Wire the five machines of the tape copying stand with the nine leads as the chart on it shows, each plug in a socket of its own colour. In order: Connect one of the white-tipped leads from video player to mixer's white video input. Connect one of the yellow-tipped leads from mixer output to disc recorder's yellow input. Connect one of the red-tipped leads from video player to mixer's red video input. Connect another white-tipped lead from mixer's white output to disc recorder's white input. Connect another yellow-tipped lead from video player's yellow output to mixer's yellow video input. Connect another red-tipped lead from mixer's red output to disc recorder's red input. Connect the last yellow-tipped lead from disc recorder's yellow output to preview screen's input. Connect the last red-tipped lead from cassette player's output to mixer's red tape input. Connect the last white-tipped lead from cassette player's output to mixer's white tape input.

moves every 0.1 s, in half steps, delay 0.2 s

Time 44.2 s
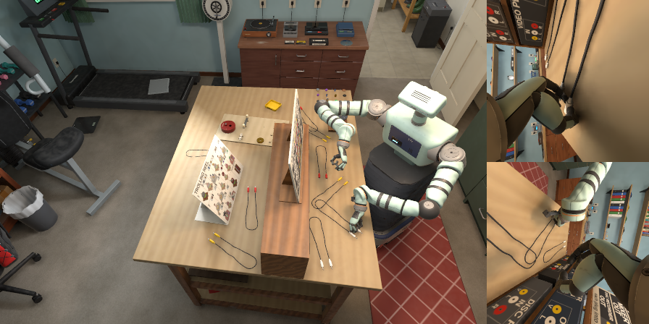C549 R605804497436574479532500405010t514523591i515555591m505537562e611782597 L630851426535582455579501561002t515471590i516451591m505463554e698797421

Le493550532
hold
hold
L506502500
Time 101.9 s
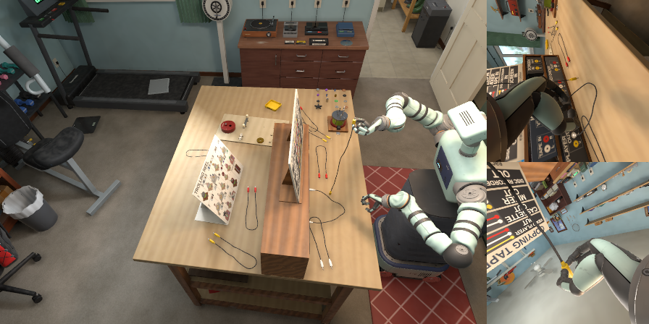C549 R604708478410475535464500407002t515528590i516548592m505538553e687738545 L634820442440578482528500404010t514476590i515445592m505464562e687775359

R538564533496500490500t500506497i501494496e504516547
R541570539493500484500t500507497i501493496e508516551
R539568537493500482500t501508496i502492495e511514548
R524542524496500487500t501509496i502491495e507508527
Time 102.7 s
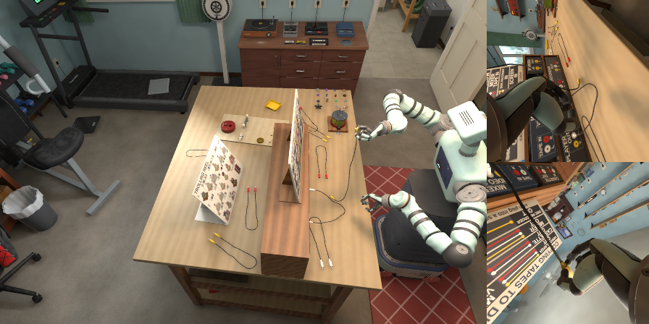C549 R614729487407490536464500407002t514528590i518548592m505538553e688745561 L634820443440578482528500404010t514476590i515445592m505464562e687775359

hold
Ri501495497
hold
hold
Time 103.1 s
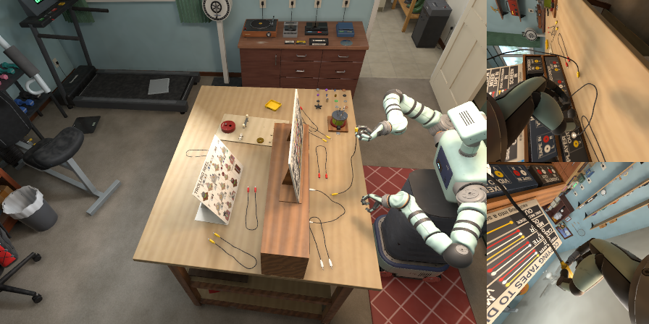C549 R614729487407490536464500407002t515528591i515548592m505538553e688745561 L634820443440578482528500404010t514476590i515445592m505464562e687775359

R520536520494500489500
R535570539490500476500
R539582548489500469500t501506498
R538586547488500467500t501507497i501494496
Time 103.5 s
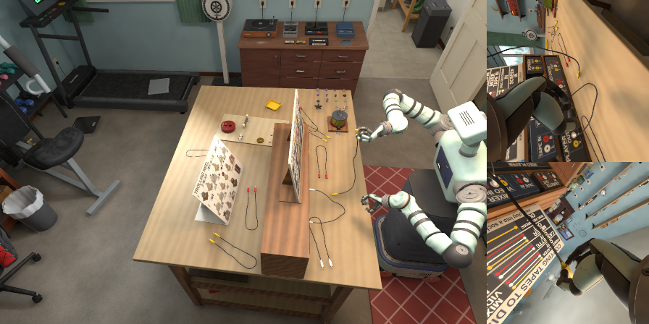C549 R617734489407496536464500407002t515528591i516548592m505538553e688746563 L634820442440578482528500404010t514476590i515445592m505464562e687775359

R538586544488500467500t501508497i501493496e525514548
R538586544489502469500t501508496i501492495
R538586544489502466500t501509496i501491495
R538588544489500466500t501510495i501490494
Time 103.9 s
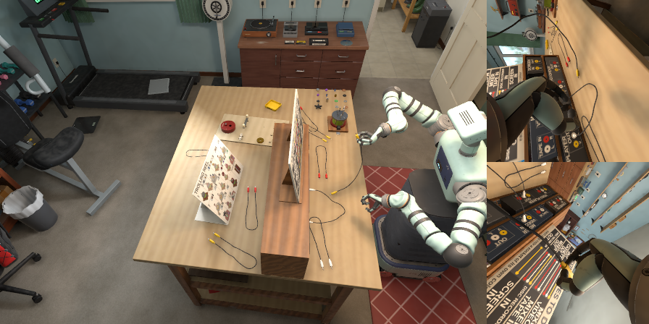C549 R625754499409521534465500406002t515528591i516548592m505538553e693751574 L634820443440578482528500404010t514476590i515445592m505464562e687775359

R539588546488500467500
R539588546488500467500
R538586544488500467500
R536584543489500466500
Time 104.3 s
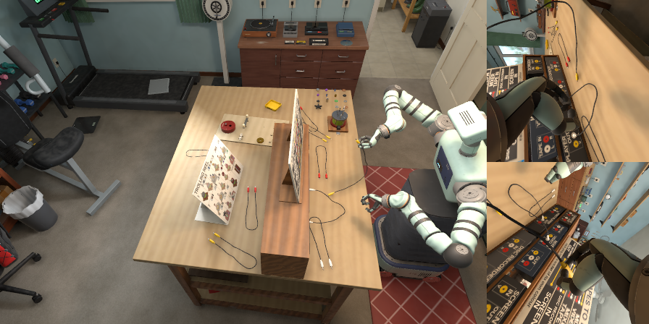C549 R633773509417545531465500406002t515528591i515548591m505538553e699756585 L634820443440578482528500404010t514476590i515445592m505464562e687775359

R534578540490500470500
R531568534492500474500
R522550523493500482500
R514530514496500487500t501509496i502492495
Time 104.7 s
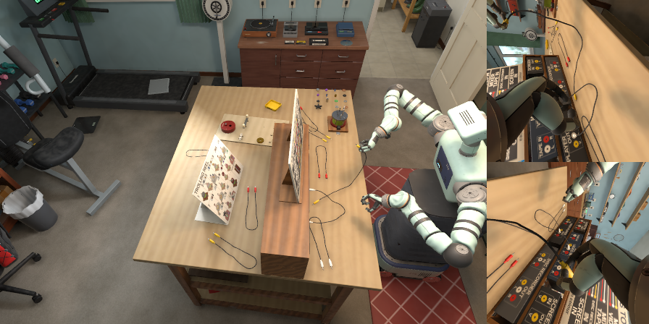C549 R641791517429565526465500406002t515528591i515547591m505538553e708762594 L634820443440578482528500404010t514476590i515445592m505464562e687775359

R507516507t500506498i501495497
Rt500504498
hold
hold
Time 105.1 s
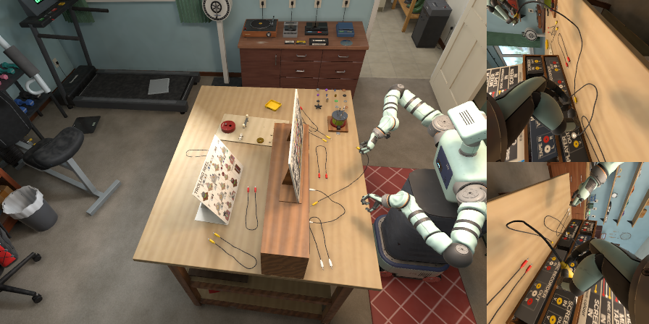C549 R643797520434571525465500406002t515528591i516548591m505538553e712764597 L634820443440578482528500404010t514476590i515445592m505464562e687775359

Ri501496498
hold
hold
hold
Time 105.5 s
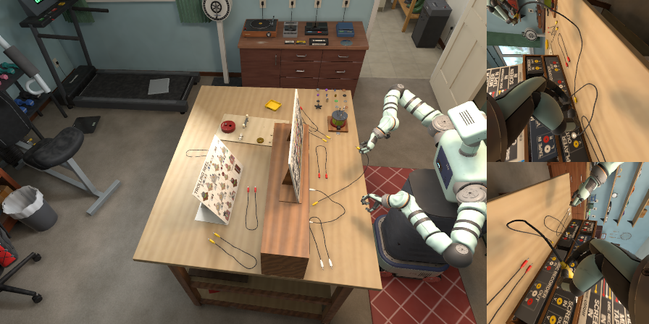C549 R643797520435571525465500406002t514528590i516548591m505538553e712764597 L634820443440578482528500404010t514476590i515445592m505464562e687775359

hold
R501502499 L501502499
hold
L503502500
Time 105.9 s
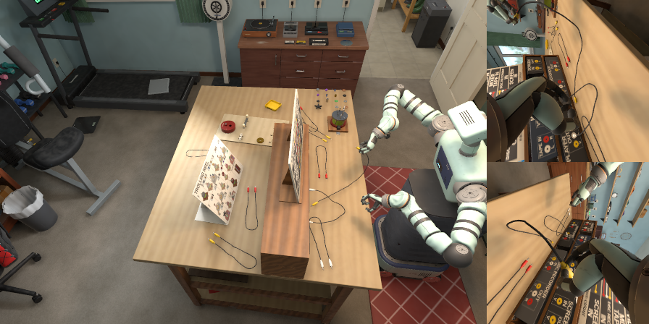C549 R643797520435571525465500406002t514528590i516548592m505538553e712764597 L634820443440578482528500404010t514476590i515445592m505464562e687775359

hold
L503502500
hold
hold
